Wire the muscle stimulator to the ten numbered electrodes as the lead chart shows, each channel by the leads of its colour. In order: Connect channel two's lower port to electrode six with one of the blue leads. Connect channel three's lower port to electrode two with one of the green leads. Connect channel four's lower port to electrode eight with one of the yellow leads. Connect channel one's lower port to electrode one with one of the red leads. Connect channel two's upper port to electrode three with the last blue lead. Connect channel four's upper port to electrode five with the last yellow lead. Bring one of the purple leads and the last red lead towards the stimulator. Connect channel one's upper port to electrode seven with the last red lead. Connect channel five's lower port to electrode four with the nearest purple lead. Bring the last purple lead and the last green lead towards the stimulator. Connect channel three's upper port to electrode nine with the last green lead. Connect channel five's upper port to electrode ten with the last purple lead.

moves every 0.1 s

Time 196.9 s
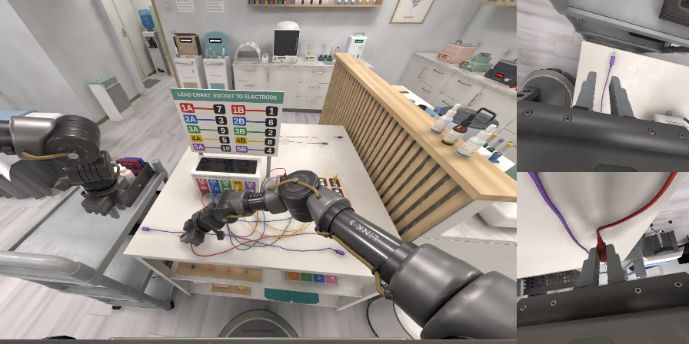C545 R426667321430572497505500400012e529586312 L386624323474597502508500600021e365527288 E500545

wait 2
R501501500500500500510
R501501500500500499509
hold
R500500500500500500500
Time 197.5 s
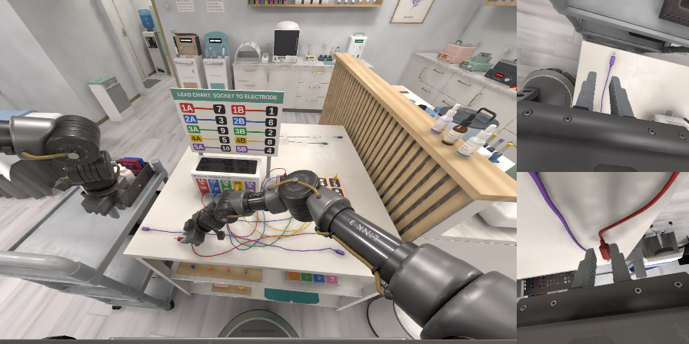C545 R426668321431572497505500400021e528586312 L386624323474597502508500600021e365527288 E500545

R501498500
R508490500
R517481501
R528473501
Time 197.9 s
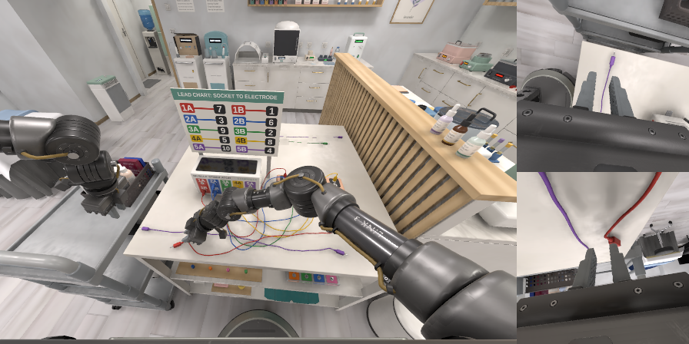C545 R430664321431572497505500400021e533584315 L386624323474597502508500600021e365527288 E500545

R537468501501499500500e539471522
R541467499505495497500
R540470497510491493500
R538473496513489492500
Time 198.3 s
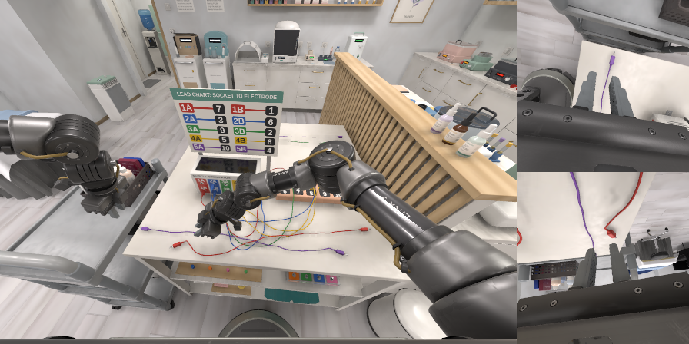C545 R445650321434575498511507401021e547569323 L386623323474597502508500600021e364526288 E500545

R537476495514488491500
R537479495513487491500e513457505
R536480495512487490500
R535481496512487490500
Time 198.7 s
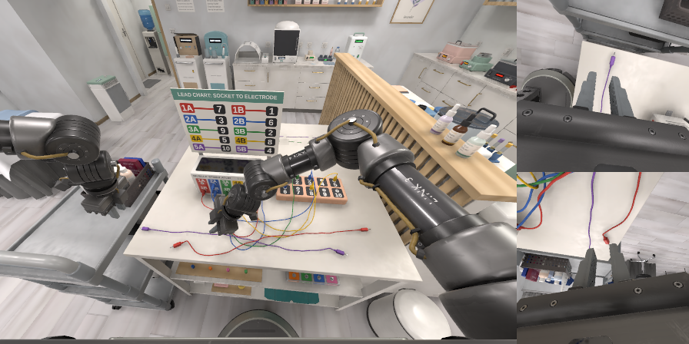C545 R461641319443582503529523407021e554552326 L386624323474597502508500600021e365527288 E500545

R534483495512487490500
R534484495511486490500
R534485495510486490500e504464495
R534486495510486489500
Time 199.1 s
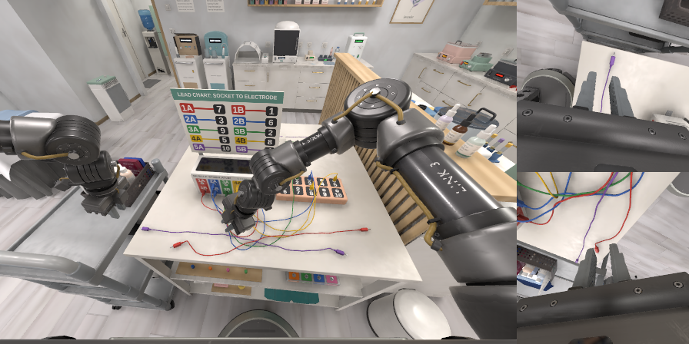C545 R475634317454589507550532420021e557537325 L386624323474597502508500600021e365527288 E500545

R534487496510486489500
R533488496509485489500
R533490496508485489500
R534492496507485489500
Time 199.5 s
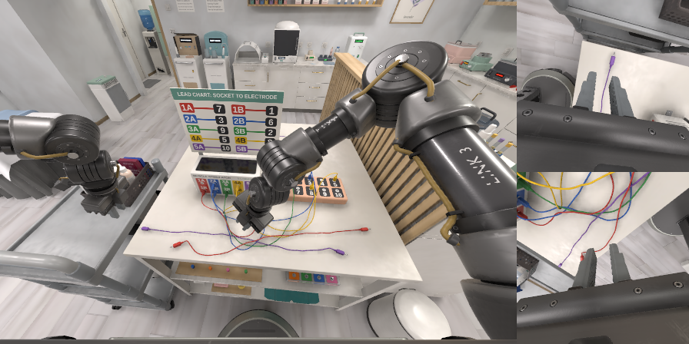C545 R489629315466593511570533437021e559525322 L386624323474597502508500600021e365526288 E500545

R534492496507485489500e503476492
R534492496506485489500e502476491
R534493496505485489500e503479492
R534494497505485489500
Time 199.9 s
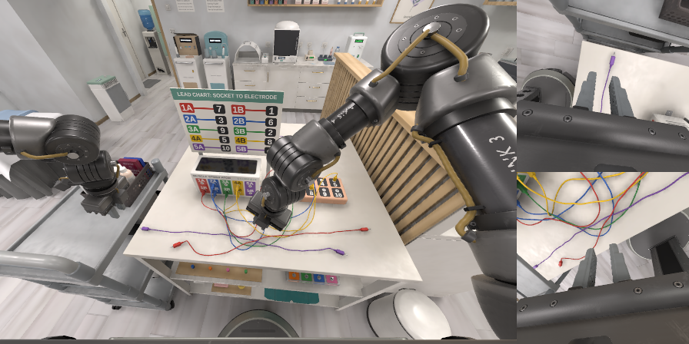C545 R503626314478597514586526457021e561516319 L386624323474597502508500600021e365527288 E500545

R534494497504484489500
R535494497503484489500
R535494497503484489500
R535494497502484489500
